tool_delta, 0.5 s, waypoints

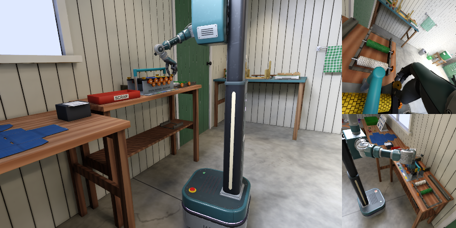R 0 67 1588, 1 100 -1, 87 0 50, 18, tips 16 30 124, 24 62 125, 5 64 125, -10 42 56, -22 41 51. Base. Camera 1015, -1 25 97, 100 4 0

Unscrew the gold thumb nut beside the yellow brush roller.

R499499498501500403485t503533485i497483493m500483492r500501499l500501499 B500500500
